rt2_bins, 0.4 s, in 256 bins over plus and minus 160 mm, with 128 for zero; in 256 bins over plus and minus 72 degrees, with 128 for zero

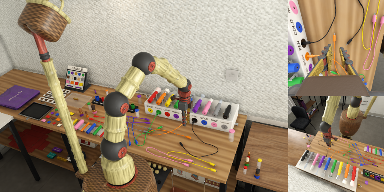R 581 -145 141, -1 0 -100, -100 1 1, 22. Base. Camera -702 -671 1319, 70 44 -57, 46 -88 -11

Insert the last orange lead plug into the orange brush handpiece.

0 133 125 85 128 128 122 212 128 128 128
